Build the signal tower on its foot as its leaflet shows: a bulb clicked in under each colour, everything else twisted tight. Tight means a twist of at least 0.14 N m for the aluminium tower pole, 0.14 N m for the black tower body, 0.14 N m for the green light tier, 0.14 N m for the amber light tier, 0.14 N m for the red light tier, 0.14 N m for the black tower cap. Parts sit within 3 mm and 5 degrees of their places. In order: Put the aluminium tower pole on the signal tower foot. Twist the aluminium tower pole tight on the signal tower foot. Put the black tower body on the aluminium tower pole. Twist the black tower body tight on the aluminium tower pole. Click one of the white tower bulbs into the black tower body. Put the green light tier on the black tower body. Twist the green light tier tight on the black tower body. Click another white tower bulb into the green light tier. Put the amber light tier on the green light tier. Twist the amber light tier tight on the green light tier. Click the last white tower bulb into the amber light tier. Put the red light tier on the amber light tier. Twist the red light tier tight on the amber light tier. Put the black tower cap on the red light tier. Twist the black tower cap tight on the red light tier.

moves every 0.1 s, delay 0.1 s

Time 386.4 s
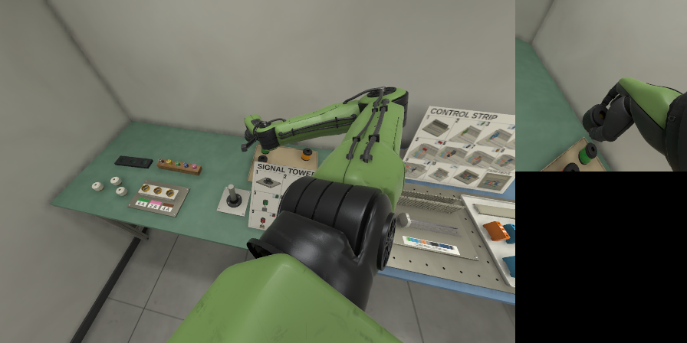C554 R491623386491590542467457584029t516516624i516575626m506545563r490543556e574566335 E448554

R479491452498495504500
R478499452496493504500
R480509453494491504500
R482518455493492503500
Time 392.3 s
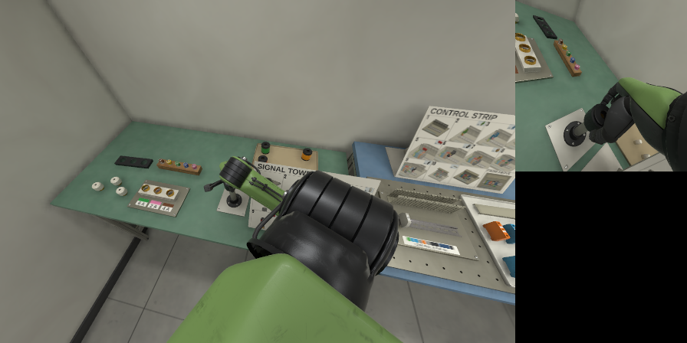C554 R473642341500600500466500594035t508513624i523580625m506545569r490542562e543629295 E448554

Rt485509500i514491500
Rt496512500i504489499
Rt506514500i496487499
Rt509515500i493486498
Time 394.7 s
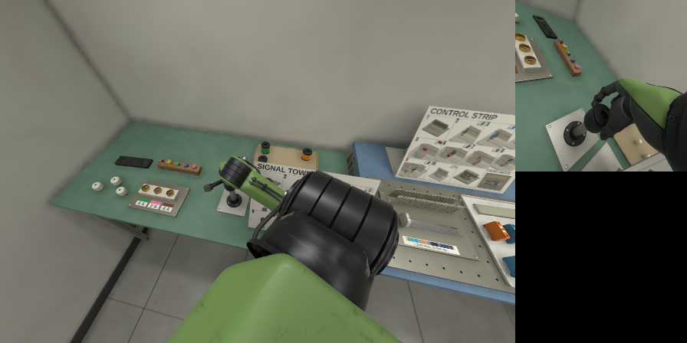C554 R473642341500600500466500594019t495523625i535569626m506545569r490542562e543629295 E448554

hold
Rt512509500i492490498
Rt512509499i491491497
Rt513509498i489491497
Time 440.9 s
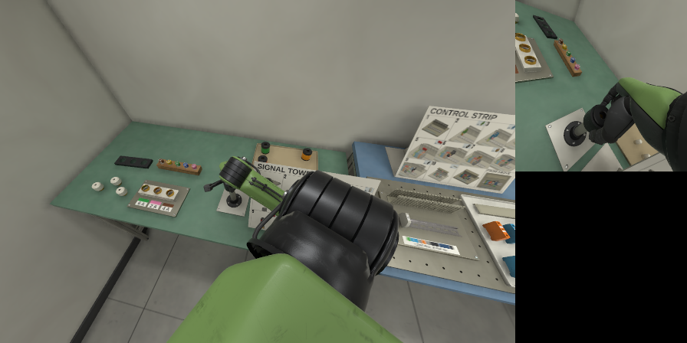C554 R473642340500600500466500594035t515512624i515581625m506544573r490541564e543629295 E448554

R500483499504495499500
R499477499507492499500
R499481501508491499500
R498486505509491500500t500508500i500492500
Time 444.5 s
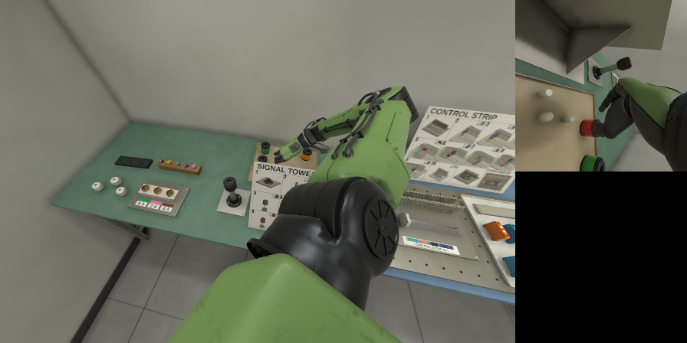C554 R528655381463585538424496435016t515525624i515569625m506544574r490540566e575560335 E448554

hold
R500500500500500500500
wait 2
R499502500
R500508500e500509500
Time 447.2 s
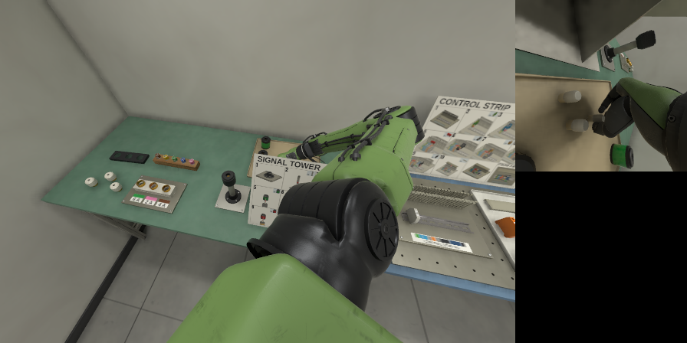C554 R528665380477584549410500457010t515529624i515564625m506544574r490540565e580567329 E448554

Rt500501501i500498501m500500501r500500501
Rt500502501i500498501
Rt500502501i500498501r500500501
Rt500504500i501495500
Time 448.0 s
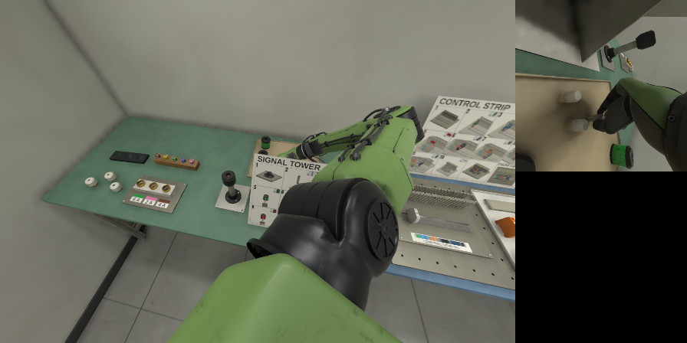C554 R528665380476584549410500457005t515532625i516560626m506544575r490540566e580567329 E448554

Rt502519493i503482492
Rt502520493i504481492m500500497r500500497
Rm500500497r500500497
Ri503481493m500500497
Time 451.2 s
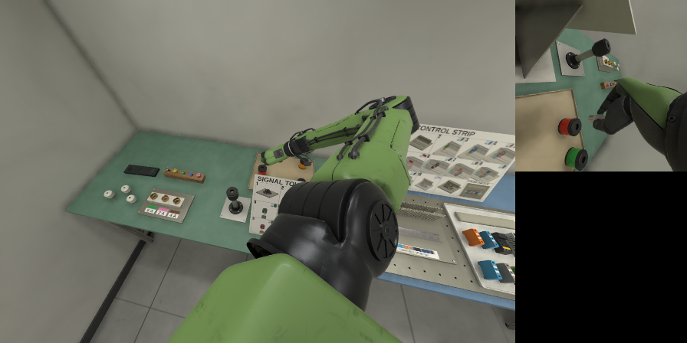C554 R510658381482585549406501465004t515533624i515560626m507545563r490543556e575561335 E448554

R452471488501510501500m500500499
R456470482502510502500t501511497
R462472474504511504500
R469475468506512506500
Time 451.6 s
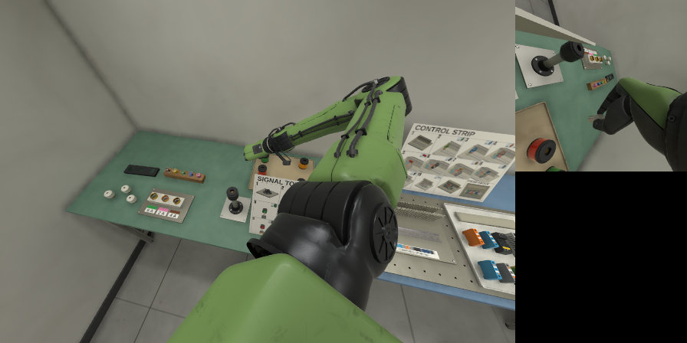C554 R491646375489584553402500479004t515533624i516559626m507545563r490543556e571556339 E448554

R477477462506513508500t501512497i502488496
R484480459506513509500t501513496i502487495
R490487460506512507500t501514496i502486495
R492495464504511505500t501515495i502485495
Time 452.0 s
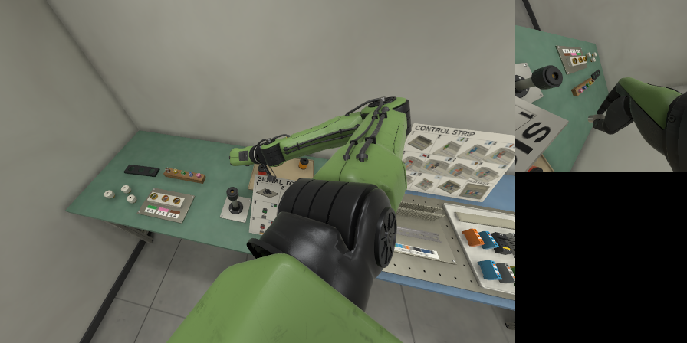C554 R482637360491578562401490497004t515533625i516559626m507545562r490543556e579577327 E448554

R493503468502510503500t500509497i501491497
R492511472500509501500t501509497
R490517474498509499500
R487521476495509497500
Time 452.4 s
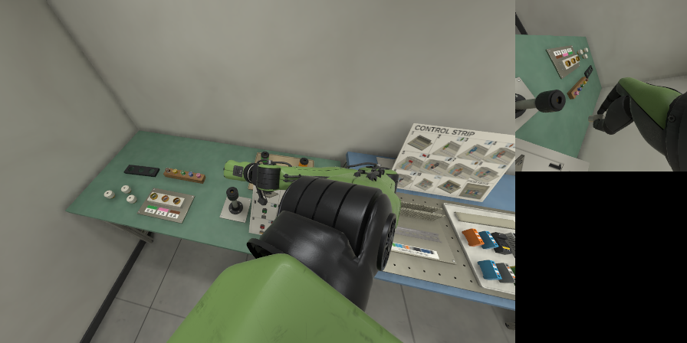C554 R479639347497576564402487511004t515533624i516559626m507545562r490543556e575610300 E448554

R485523480492508494500
R486523486491507492500
R491517493492505494500t501510497i502490497
R496510497495503497500i501491497
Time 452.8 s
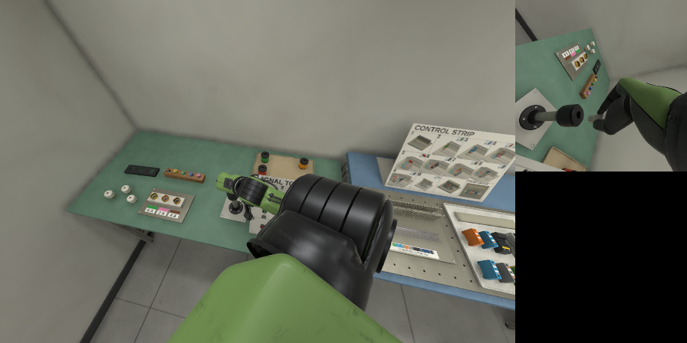C554 R474648340511583555403497523004t515533624i516559626m507545562r490543556e557628283 E448554

R499505499498501498500
R500502500i501491497
hold
hold
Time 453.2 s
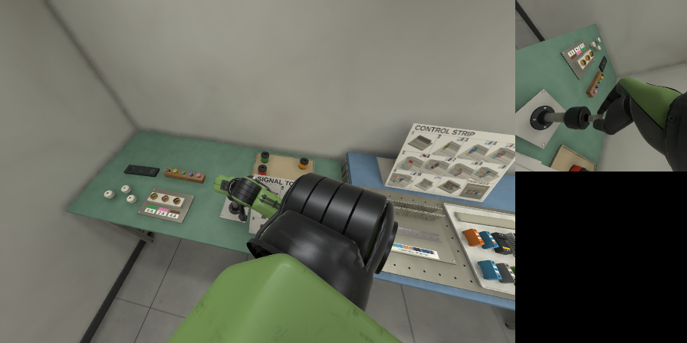C554 R473650340514584553403500525004t515533624i516559626m507545562r490543556e554629282 E448554

R500503499500499501500
R500506498501498502500
R500506498
R500505499500499501500
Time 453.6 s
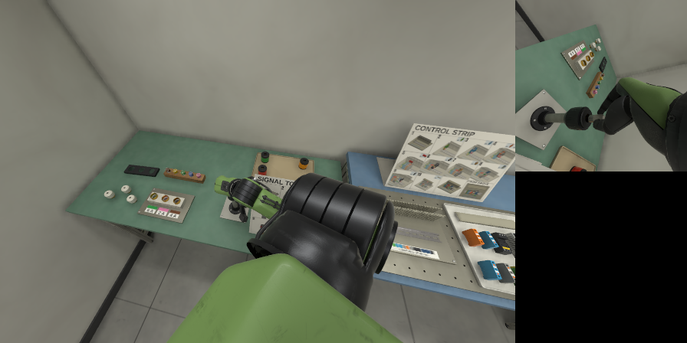C554 R473651339512584553403499524004t515533624i516559626m507545562r490543556e556629281 E448554

R500506499
R500506499500499500500
R500506500
R500505500
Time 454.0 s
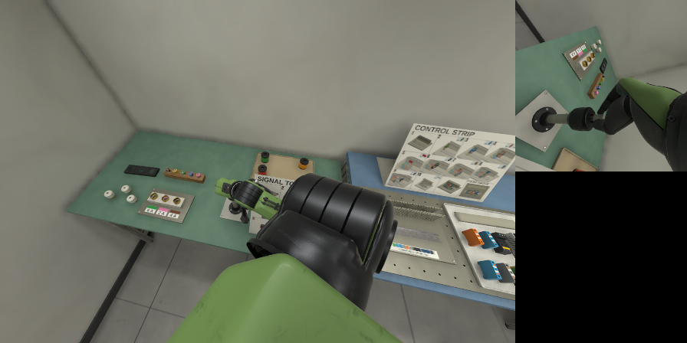C554 R473654339511584554403498522004t515533624i516560626m507545562r490543556e557628279 E448554

R500505500
R500505500
R500505500t502511497i502489496
Rt502513497i502487496
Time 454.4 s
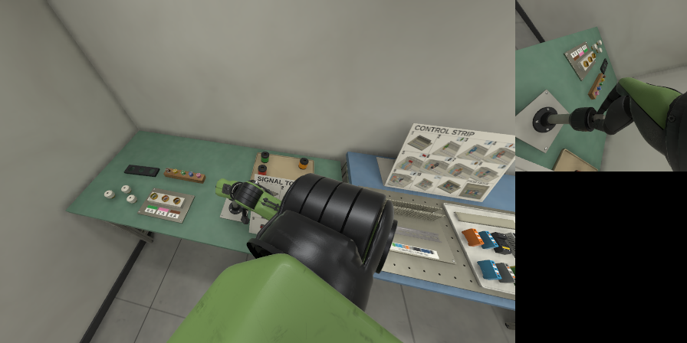C554 R473655339510583554402498522004t514534624i516560626m507545562r490543556e557628279 E448554

R500500500t503514496i502485495
R500497500t504516495i503484494
Rt504518494i503481493
Rt502512496i502487495
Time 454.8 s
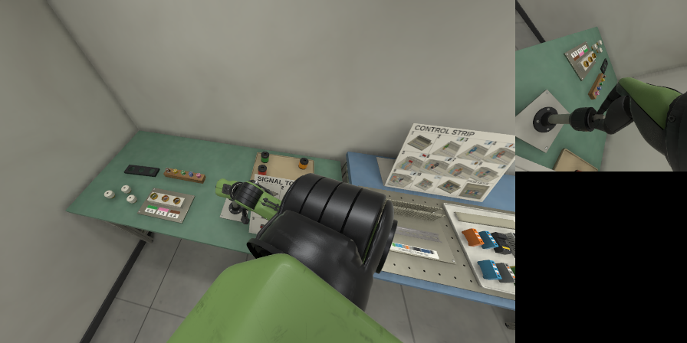C554 R473654339511584554402498522003t515534624i516559626m507545562r490543556e557628279 E448554

R500499500t501508497i501491497
R500500500t501509497
Rt502512496i502488496
Rt502514496i502487495
Rt501509498i501491498
hold
Rt501507498i501493498
Rt500502499i500497499
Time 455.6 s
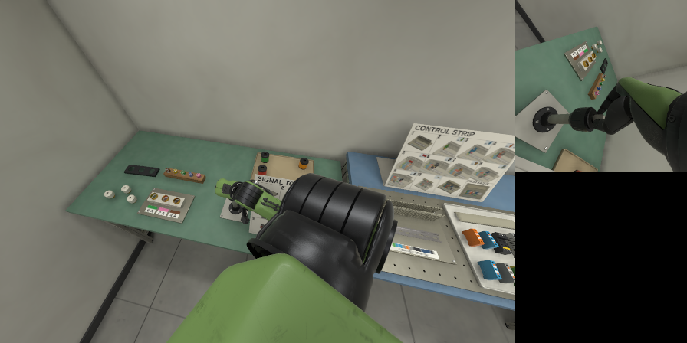C554 R473655339510584554402498522004t515533624i516560626m507545562r490543556e557628279 E448554

Rt500499500i500500499
Rt500498500i500502500
Rt500497500i500503500
Rt500497500i499503500
hold
Ri499502500m500500502r500498503
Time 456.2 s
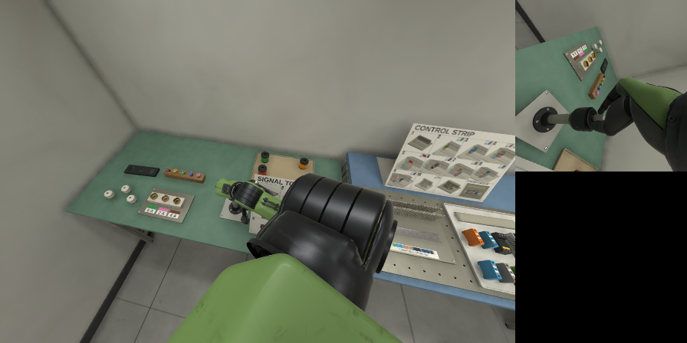C554 R473655339510584554402498522010t515529625i515563626m507545562r490543556e556628279 E448554

Ri500501500m500499507r500499505
Rm500499505r500499505
Rm499499508r500499506
Rr500499505
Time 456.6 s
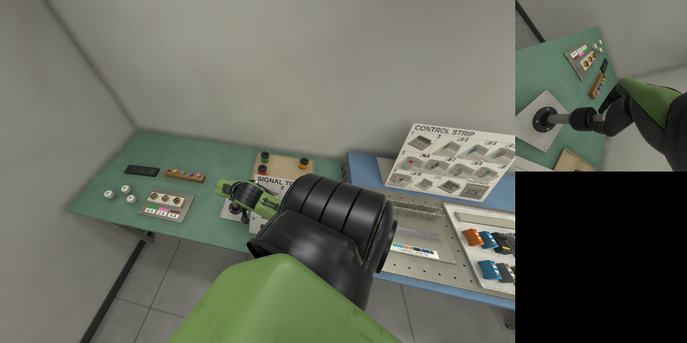C554 R473655339510584554402498522010t515529624i515565626m507544568r490542560e557628279 E448554

Rm500500505r500499504
Rr500499503
Rm500500502
R500499500t500497500i500503500
R500491500498504501500t500488500i500512500
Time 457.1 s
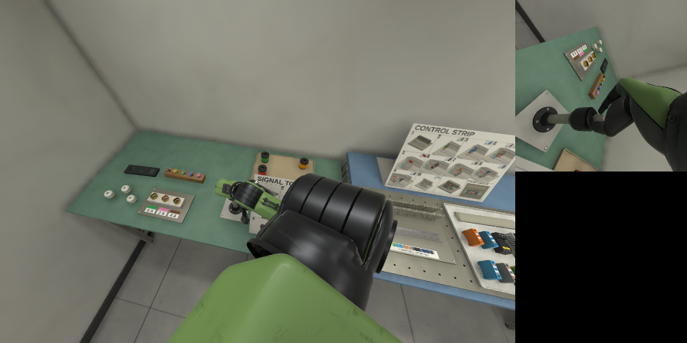C554 R473654339510584554402498522011t515529625i515565626m506543574r490540566e557628279 E448554

R499483501496508502500t500480500i500520500
R499482503495510502500
R501487507495510501500
R503491516496512501500
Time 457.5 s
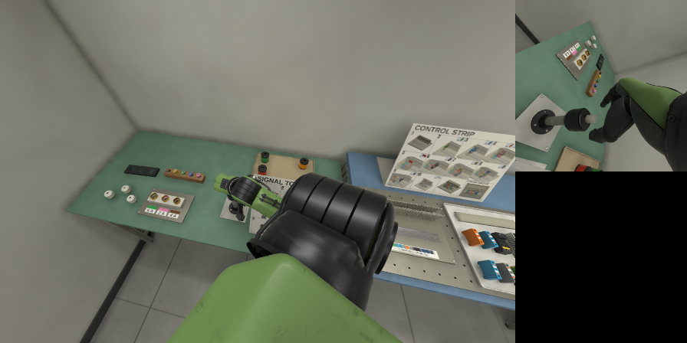C554 R474648340515587547406497534039t515510625i515584626m506543574r490540566e553629284 E448554

R506495524496515502500t500498500
R508498532496518502500
R509501536497519502500
R510503538497519502500
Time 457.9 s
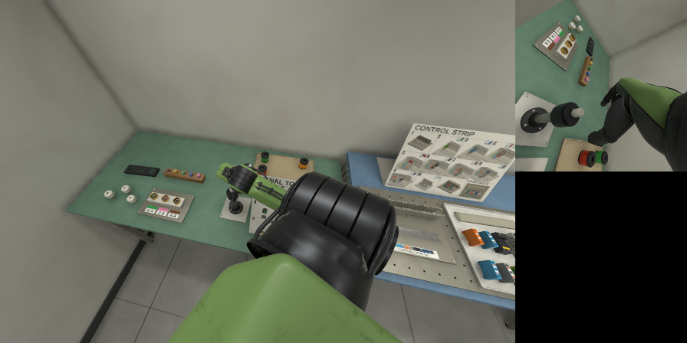C554 R477648352522590537417497556041t515508625i515585626m506543574r490540566e551626296 E448554

R511505538498519501500
R513505539498519501500
R514506539499519502500
R515507539499519502500
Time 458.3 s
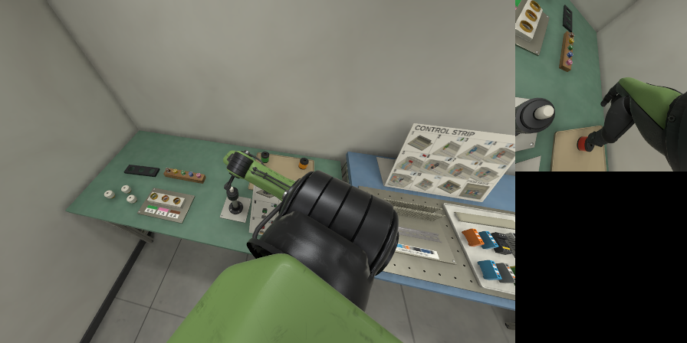C554 R482650367529592527436498577041t515508625i515585626m506543574r490540566e549623306 E448554

R515507539499519502500
R516507539499519502500
R517508539499519502500
R518509539499519502500
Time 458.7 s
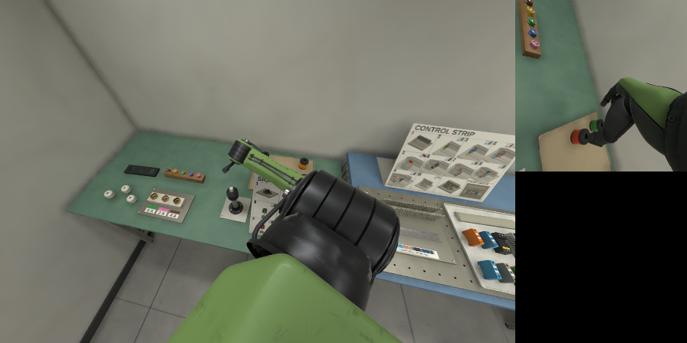C554 R488654383532593516459498591041t515508625i515585626m506543574r490540566e545619314 E448554

R518509538499519503500
R519510538499518503500
R519511537499518503500
R520514536499518504500
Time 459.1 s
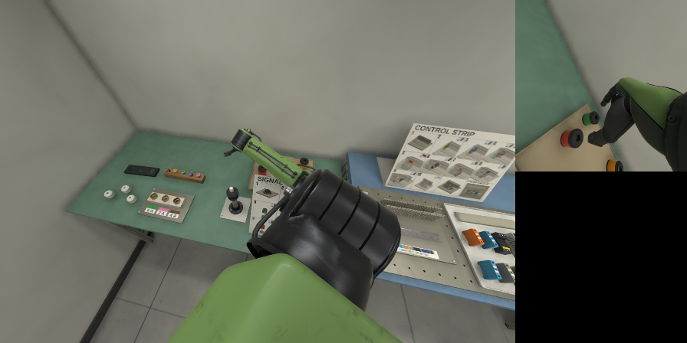C554 R496659398531595505486499599041t515508625i515585626m506543574r490540566e539616321 E448554

R521517534499518505500
R522520531499518505500
R522521529499518506500
R522523526499518507500
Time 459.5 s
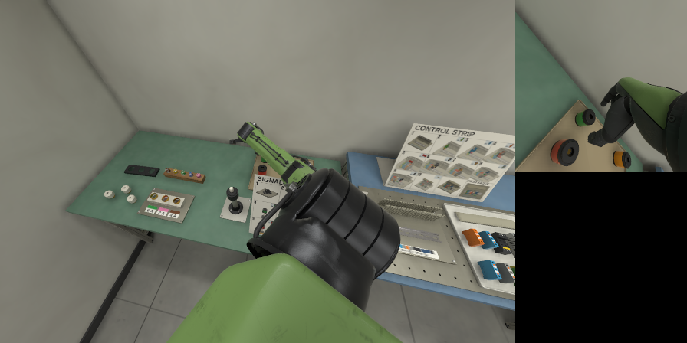C554 R504667411524597495512502599041t515508625i515585626m506543574r490540566e531611328 E448554

R521524523500518508500
R518523518500517508500
R515520512499515508500
R509516506499513507500
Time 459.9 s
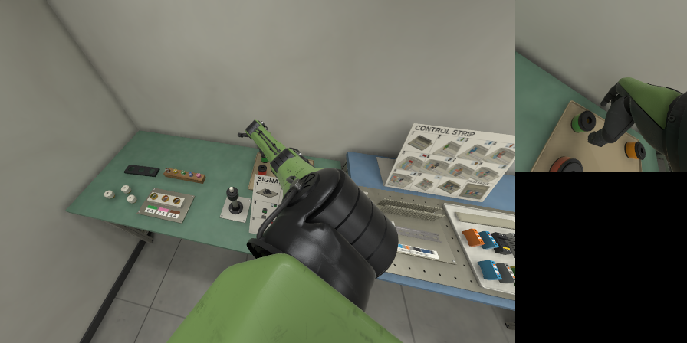C554 R511677419511599489536506593041t515508625i515585626m506543574r490540566e522605335 E448554

R505512502499511506500
R502508500500508505500
R501504500500505503500
hold
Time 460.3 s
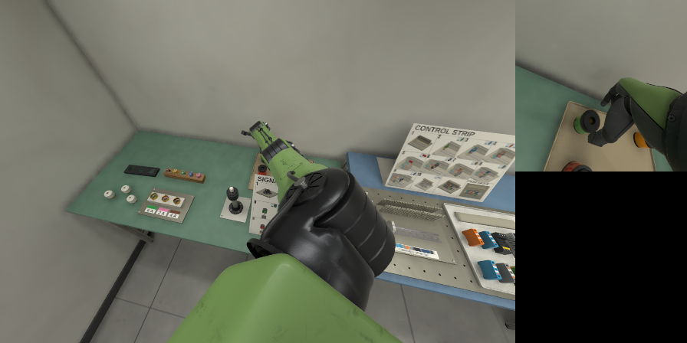C554 R512681420502599487547510588041t515508625i515585626m506543574r490540566e517600338 E448554

R500500500
hold
hold
hold
R500509499502496500500
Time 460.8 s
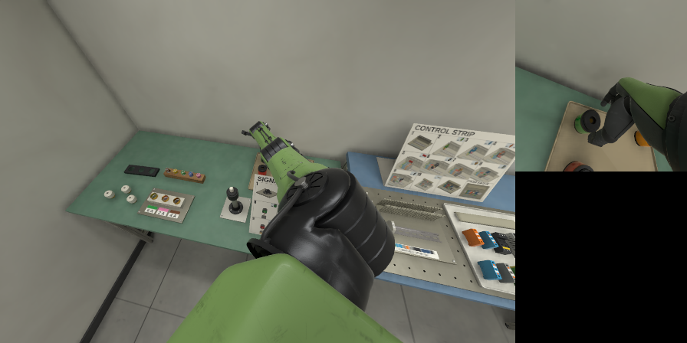C554 R512681420502599487547510588041t515508625i515585626m506543574r490540566e517600338 E448554

R500519499505492501500
R500524498507489501500
R501523498508489502500t500503500i500498500
R500517498506491502500t500504500r500500499
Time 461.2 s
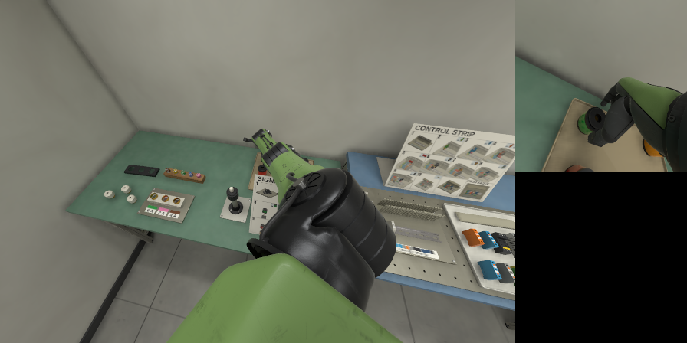C554 R512689419501600496534503594041t515508625i515585626m506543574r490540566e519604335 E448554

R500510499504495502500t500502500r500500499
R499504500t500504500i500497500
Rt501510499i501490499m500500497r500500498
Rt500502500i500498500m500501500r500500501
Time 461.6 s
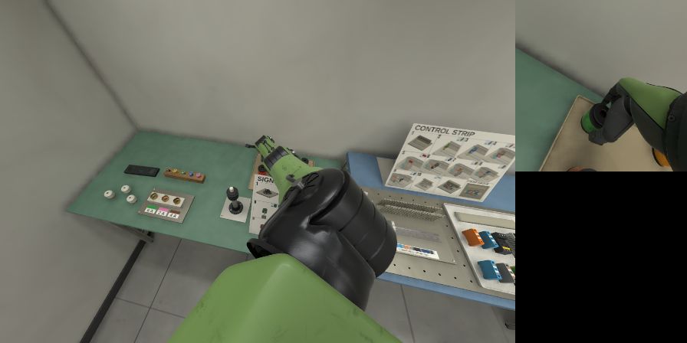C554 R512692419500600499530501595033t515514624i515580626m506543574r490540565e519605334 E448554

Rt500508499i500492499m500500498r500500499
Rt500501500i500498500m500500502r500500501
Rt500507499i500491499m500500499r500500499
Rt501512498i501487498m500500497r500500497
Rt501515497i501485497
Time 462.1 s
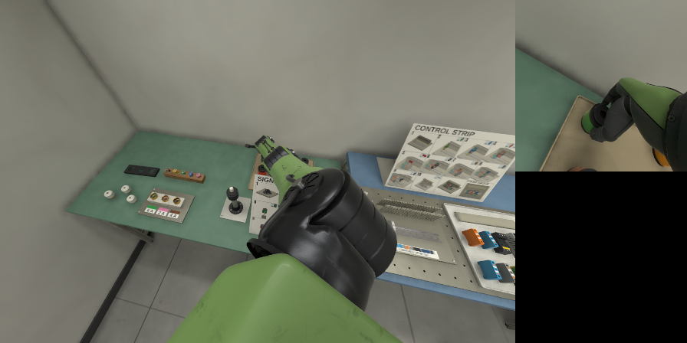C554 R512692419500600500530501595028t515517624i515576625m506544573r490540565e519605334 E448554

Rt501516497i502484497m500500497r500500497
Ri502483497m500500497r500500497
Rm500500497
Rm500500497r500501497
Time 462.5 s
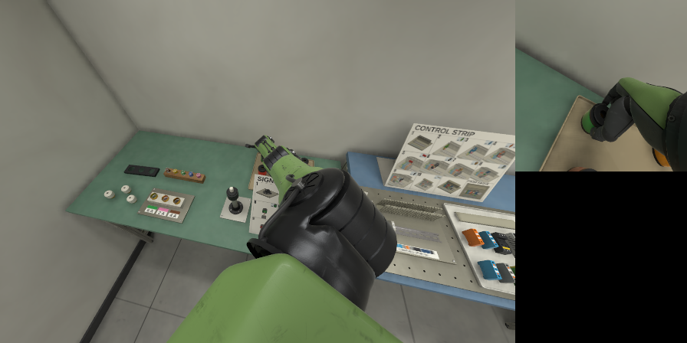C554 R512692419500600500530501595027t515518624i515575625m506544568r490540561e519605334 E448554

R500498500
R499491501499500497500m500500497r500501497
R497481501498501495500
R489470498498501494500
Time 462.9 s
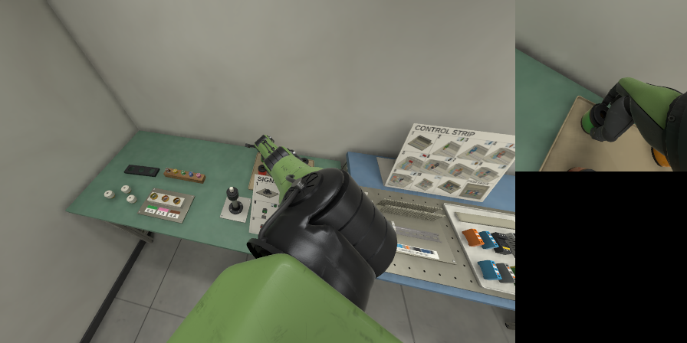C554 R512690419502600499530501595027t515518624i515575625m506544565r490541557e521607333 E448554

R481463492497500494500m500501498r500501499
R474460485497498494500
R471459479498496495500
R469462471499495497500
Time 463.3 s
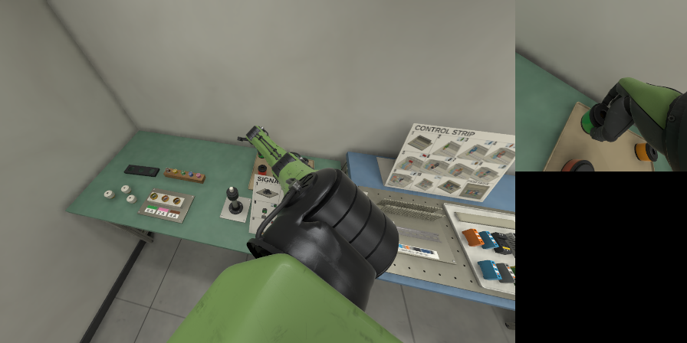C554 R504674415511599495529501596027t515518624i515575625m506545563r490542556e528611329 E448554

R470465466500494498500
R471470461500493499500
R473473457500492500500
R474476453500491501500
